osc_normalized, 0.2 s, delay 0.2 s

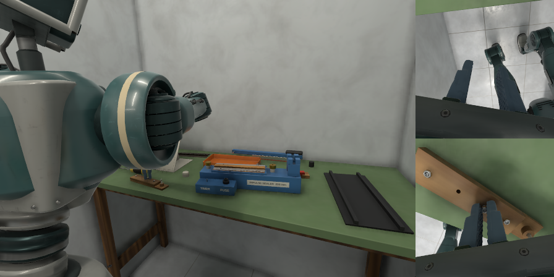R 468 39 36, 0 0 -100, 42 -91 0, 8. L 347 130 185, 0 0 -100, -56 -83 0, 33. Base. Camera -320 -404 391, 95 20 -23, 19 -98 -6

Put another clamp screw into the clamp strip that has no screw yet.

[-0.005, -0.139, 0.131, -0.001, -0.004, -0.055, 1.00, 0.000, 0.000, 0.000, 0.000, 0.000, 0.000, 0.40, 0.000, 0.000, 0.000]
